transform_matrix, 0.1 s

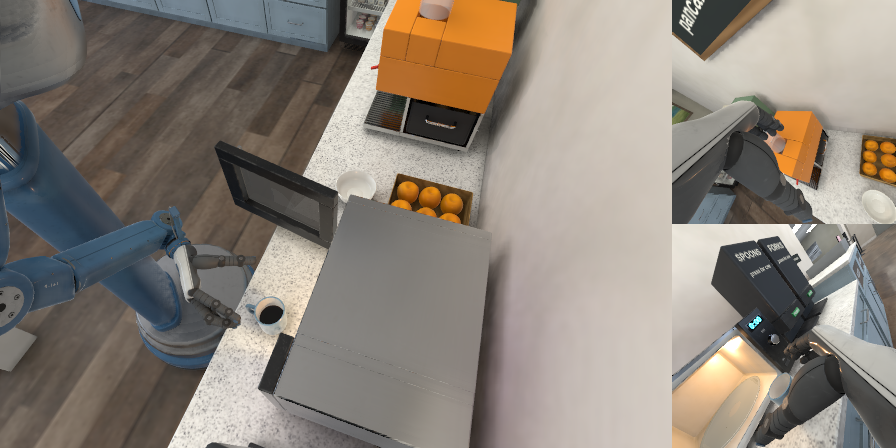R 247 -468 141, 81 -54 -24, -55 -84 4, 136, tips 21 -16 175, 30 149 177, 6 149 178, -18 150 173, -40 147 146. L 820 -151 766, 0 0 -100, -100 0 0, 136, tips 22 16 175, 30 -149 177, 6 -149 178, -18 -150 173, -40 -147 146. Camera 280 -897 1017, 26 48 -84, 89 -45 2
right matrix: 0.224 -0.548 0.806 0.247 -0.101 -0.836 -0.540 -0.468 0.969 0.040 -0.242 0.141; gripper: 0.136; thumb: 0.021 -0.016 0.175; index: 0.030 0.149 0.177; middle: 0.006 0.149 0.178; ring: -0.018 0.150 0.173; little: -0.040 0.147 0.146
left matrix: 0.000 -1.000 -0.003 0.820 -1.000 0.000 0.002 -0.151 -0.002 0.003 -1.000 0.766; gripper: 0.136; thumb: 0.022 0.016 0.175; index: 0.030 -0.149 0.177; middle: 0.006 -0.149 0.178; ring: -0.018 -0.150 0.173; little: -0.040 -0.147 0.146

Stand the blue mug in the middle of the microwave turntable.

right matrix: 0.193 -0.620 0.760 0.235 -0.146 -0.785 -0.603 -0.482 0.970 0.006 -0.242 0.103; thumb: 0.021 -0.015 0.175; index: 0.030 0.148 0.177
left matrix: 0.000 -1.000 -0.002 0.821 -1.000 0.000 0.002 -0.151 -0.002 0.002 -1.000 0.766
